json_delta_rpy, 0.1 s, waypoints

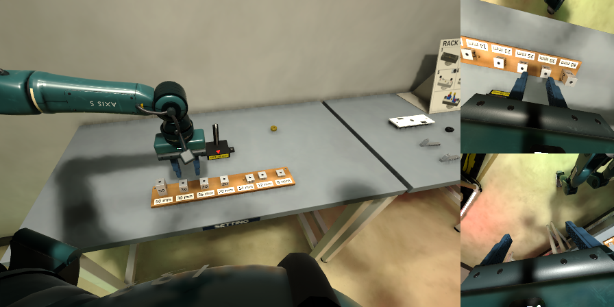R 133 -479 361, 0 0 -100, 0 100 0, 110. L 404 238 95, 1 -1 -100, -45 89 -1, 38. Base. Head 18 44. Camera 107 25 501, 68 22 -70, 30 -95 0

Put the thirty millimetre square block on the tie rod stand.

{"right": {"position": {"x": 0.1, "y": -0.4, "z": -0.3}}, "left": {"position": {"x": 0.6, "y": 6.5, "z": -3.6}, "rotation": {"roll": 0.3, "pitch": 0.0, "yaw": 0.4}}, "base": {"forward": 0.0, "left": -0.1, "turn_left": 0.0}, "head": {"pan": -0.2, "tilt": 0.0}}
